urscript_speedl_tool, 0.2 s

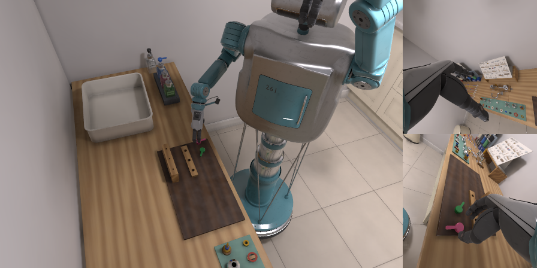R -15 1065 935, -1 100 0, -21 0 -98, 44, tips 15 17 124, 24 76 125, 7 76 125. L 214 266 556, -9 98 -16, 46 19 87, 96, tips 15 12 123, 21 -106 124, 4 -106 125. Base. Camera 1133, 0 75 66, 100 0 0

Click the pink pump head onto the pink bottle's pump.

speedl(in_tool([0.002, 0.004, 0.079, 0.01, 0.04, 0.00]), a=5) # right
rq_move(163) # right
set_thumb([0.000, 0.013, 0.002]) # right
set_index([0.000, -0.010, 0.003]) # right
set_middle([0.000, -0.012, 0.000]) # right
speedl(in_tool([0.000, 0.000, 0.000, 0.00, 0.00, 0.00]), a=5) # left
rq_move(0) # left
set_thumb([0.000, 0.000, 0.000]) # left
set_index([0.000, 0.000, 0.000]) # left
set_middle([0.000, 0.000, 0.000]) # left
set_base([0.000, 0.000, 0.00])
